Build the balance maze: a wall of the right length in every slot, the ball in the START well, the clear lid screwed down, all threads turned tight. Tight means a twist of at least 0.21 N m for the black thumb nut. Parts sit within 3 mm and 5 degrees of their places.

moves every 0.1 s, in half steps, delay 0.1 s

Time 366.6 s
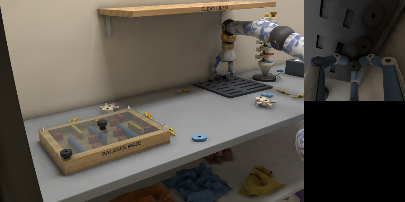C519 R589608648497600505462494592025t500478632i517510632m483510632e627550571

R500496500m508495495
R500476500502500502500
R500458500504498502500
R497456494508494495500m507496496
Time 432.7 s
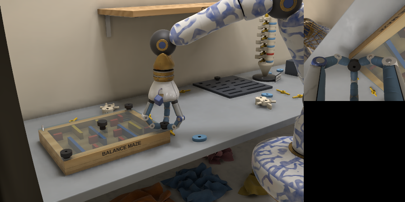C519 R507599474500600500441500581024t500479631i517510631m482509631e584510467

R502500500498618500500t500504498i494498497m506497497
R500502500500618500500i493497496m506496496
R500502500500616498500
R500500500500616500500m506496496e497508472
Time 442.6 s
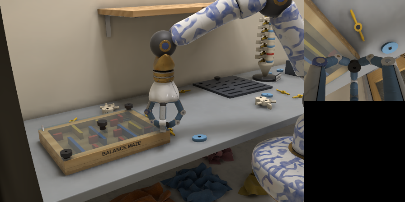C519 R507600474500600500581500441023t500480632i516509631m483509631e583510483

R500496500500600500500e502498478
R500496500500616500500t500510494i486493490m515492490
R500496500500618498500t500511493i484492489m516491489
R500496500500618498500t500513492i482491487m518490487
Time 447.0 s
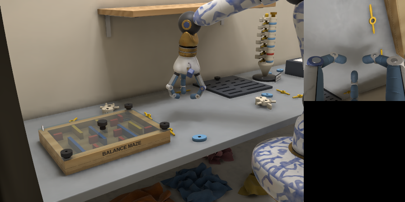C519 R529590524494599510413490549042t500471632i525515633m475515633e602502484

R551506615513508509500e511498511
R551506615517508508500
R549506615519508510500
R549508617519510512500
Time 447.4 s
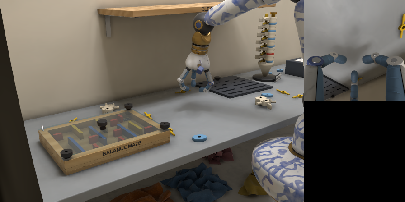C519 R541592553487597522418478553042t500471632i525515633m475515633e604502487

R549508617520510514500
R547508615518510516500
R545506616516512516500
R543506612514514515500
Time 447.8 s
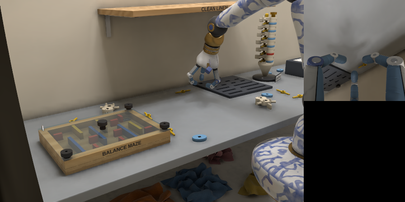C519 R551593576480592533425464555042t500471632i525515633m475515633e603503494

R536508603510514513500
R530508589505514511500
R522510572501512508500
R514508553501510506500
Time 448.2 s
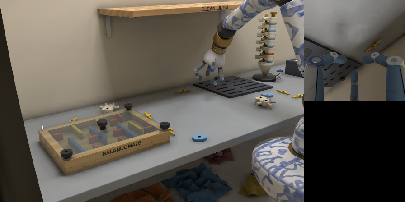C519 R559595597476589539434456561042t500471632i525515633m475515633e599507504

R507504527
hold
R498498498500500502500
hold
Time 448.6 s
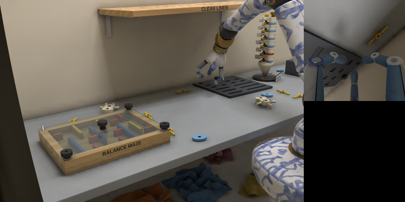C519 R560596602476588540437454563042t500471632i525515633m475515633e598508506

R500500500
B500498500
B500490500
B500477500
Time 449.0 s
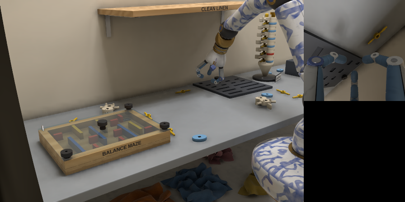C519 R560596603475588540437454563042t500471632i525515633m475515633e600508507

B500465500
B500457500
B500452501
B501451501
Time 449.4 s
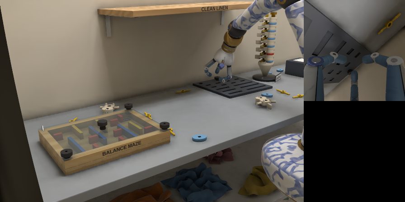C519 R574596611475588540437454563042t500471632i525515633m475515633e615508516

B501454500
B500461500
B500472500
B500485500
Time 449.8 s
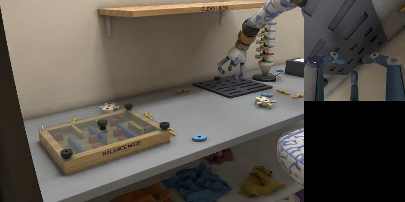C519 R590596621475588540437454563042t500471632i525515633m475515633e629508526

hold
hold
hold
R500500502498500502500
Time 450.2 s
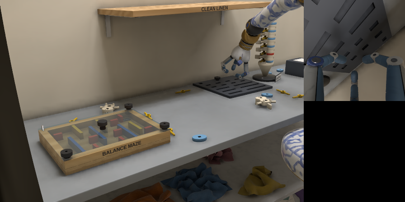C519 R592596622475588540437454563042t500471632i525515633m475515633e630508526

R497500506493504511500
R496502515486508522500
R493502523477508531500
R489502527470508536500
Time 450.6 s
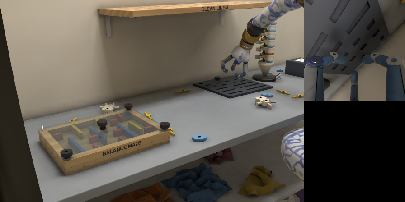C519 R591596624467588534445453569042t500471632i525515633m475515633e632509532

R486502536464508534500
R481504542459504529500
R475506549457496515500
R472508552463488496500
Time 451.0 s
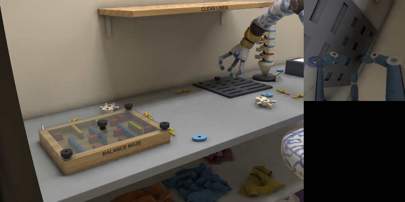C519 R586597632449585511458464583042t500471632i525515633m475515633e630521551

R474508541479484476500
R477508529496484464500
R480506518508484461500
R483508512514484462500
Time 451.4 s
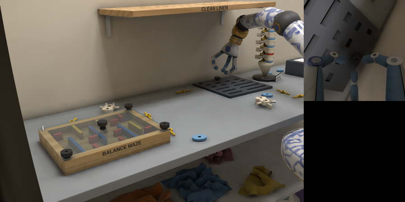C519 R581598639467594496444484581042t500471632i525515633m475515633e623540564

R489508507517488468500
R491508505515490472500
R492506503511490477500
R494504503508492483500
